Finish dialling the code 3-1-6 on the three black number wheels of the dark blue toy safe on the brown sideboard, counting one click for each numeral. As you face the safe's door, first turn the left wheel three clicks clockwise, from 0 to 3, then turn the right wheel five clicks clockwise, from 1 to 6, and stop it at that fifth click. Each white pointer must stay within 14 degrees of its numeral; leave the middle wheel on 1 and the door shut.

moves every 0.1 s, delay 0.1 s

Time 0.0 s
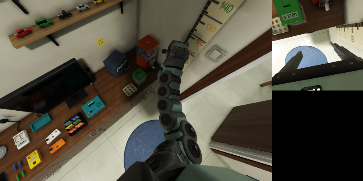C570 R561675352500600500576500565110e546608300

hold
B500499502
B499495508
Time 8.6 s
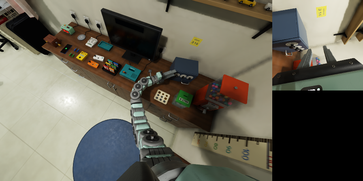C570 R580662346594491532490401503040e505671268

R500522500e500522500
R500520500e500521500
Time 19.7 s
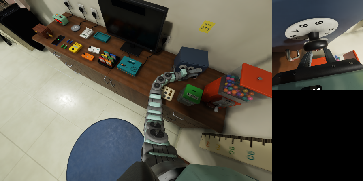C570 R628660346599493516493400502040e536663283

R500500500500500500478
R500500500
hold
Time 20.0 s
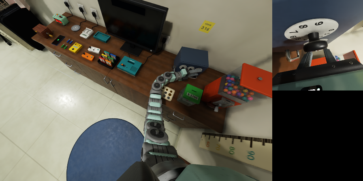C570 R628660346599493516493400502040e536663283

hold
hold
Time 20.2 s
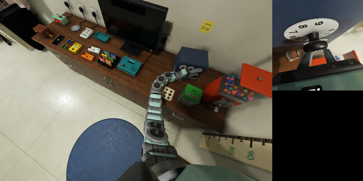C570 R628660346599493516493400502031e536663283

hold
R500501500500500501500
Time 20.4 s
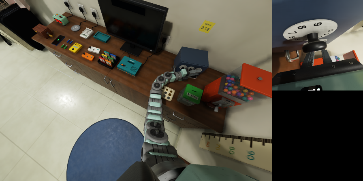C570 R628660346598493516493400502026e536663283

R500501500501499505500
R500502500502500509500
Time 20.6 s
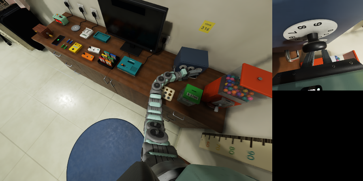C570 R628660346599494516494400501025e536663282

R500502500503500514490
R500503500503500517500
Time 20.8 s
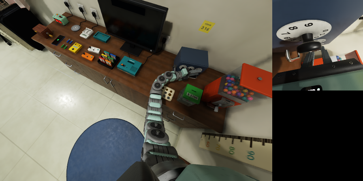C570 R628660346599502516502400500025e535661283

R500503500504500518500e494484508
R500503500504500518500
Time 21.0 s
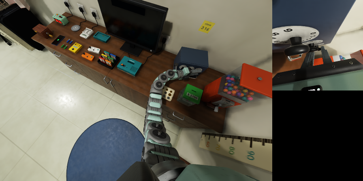C570 R628660346598514517515401497025e534658284

R500503500504501518500
R500502500504501518500
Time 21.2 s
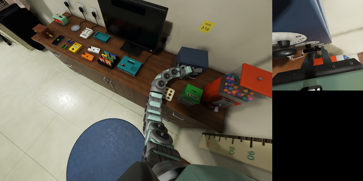C570 R628660346595527517528404494025e533653286

R499502500505500518500
R500502500505500518500
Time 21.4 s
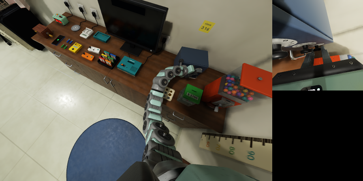C570 R628661346590539518541409491025e534648289

R500502500505501517500
R500502500505501517500
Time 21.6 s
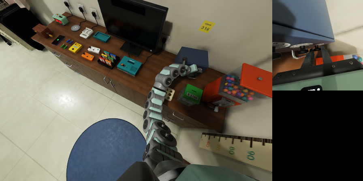C570 R628661346584550520553416489025e536644291

R499502500505501517500
R499502500504501518500e516475509
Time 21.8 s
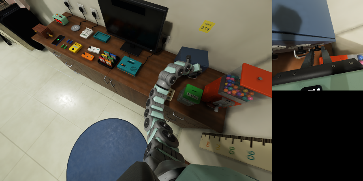C570 R628661346577560521563424486025e540639292

R499502500504501518500
R500502500504501518500
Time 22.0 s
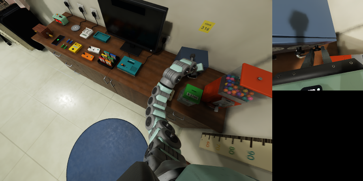C570 R627661346568569523573433484025e544633294

R500502500505501517500
R499502500505501517500
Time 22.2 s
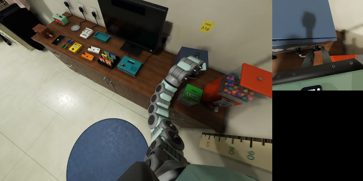C570 R627662346559577525581444482025e550628294

R499502500505501518500
R499502500504501518500
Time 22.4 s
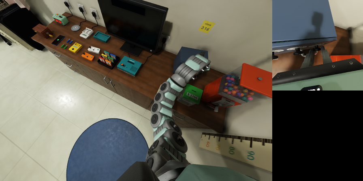C570 R627662347548583528588456481025e556624294

R499502500504501518500
R499502500504501518500
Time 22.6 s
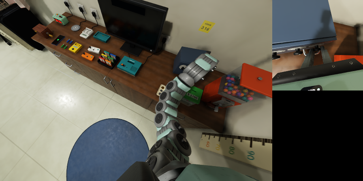C570 R627662347537588530593469479025e564620292

R499502501504501518500
R499502501504501517500e539479480
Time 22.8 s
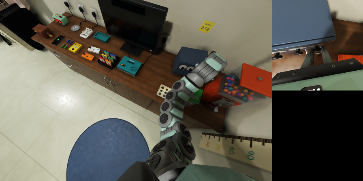C570 R627662347524591533596482478025e573616290

R499501500504501515500
R500501500503501511514
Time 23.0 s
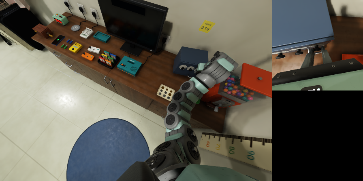C570 R626662347513593535597495478026e580612285

R499501500502500506500
hold
